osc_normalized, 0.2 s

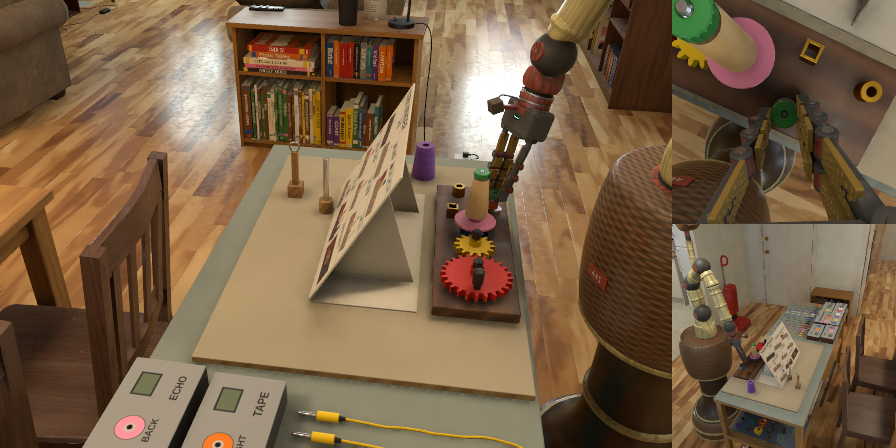R 339 -183 111, 26 3 -97, 13 -99 0, 27. Base. Camera 886 885 751, -16 -83 -53, -98 19 0

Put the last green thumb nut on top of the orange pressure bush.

[-0.002, -0.001, 0.000, 0.000, 0.004, 0.000, 0.44, 0.000, 0.000, 0.000]
